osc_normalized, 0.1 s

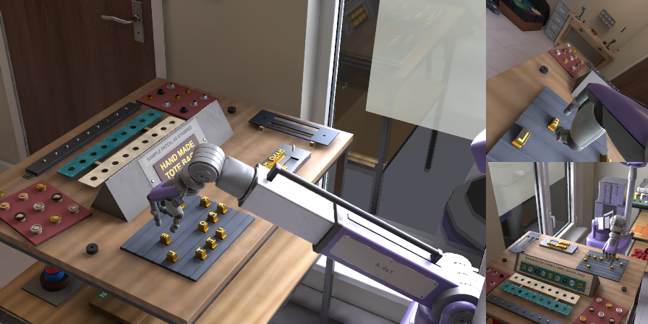R 668 272 61, -1 0 -100, 100 -1 -1, 10, tips 15 27 122, 15 68 123, 6 36 86, -8 32 78, -18 32 70. Base. Camera -86 1203 1021, 42 -72 -55, -86 -51 1

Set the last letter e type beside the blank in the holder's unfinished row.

[0.005, 0.005, -0.020, 0.000, 0.000, 0.000, 0.78, 0.000, 0.000, 0.000, 0.000, 0.000, 0.000, 0.000, 0.000, 0.000, 0.000, 0.000, 0.000, 0.000, 0.000, 0.000, 0.000, 0.000, 0.000]
